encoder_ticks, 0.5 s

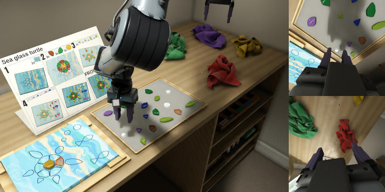R joints -50 -1 4 142 49 -92 17, 130 -320 255, 0 0 -100, -94 -34 0, 94. L joints -29 47 -23 106 -38 -50 8, 162 316 75, 0 0 -100, -94 -34 0, 37. Torso joints 761. Base. Camera -329 829 708, 49 -63 -61, -79 -61 -1
1476,2032,2089,3662,2609,997,2245,94,1716,2583,1785,3257,1612,1475,2138,37,761,0,0,2048

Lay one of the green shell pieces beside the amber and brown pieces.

1476,2032,2090,3662,2609,996,2243,94,1703,2449,1716,3274,1779,1346,2215,37,761,0,0,2048
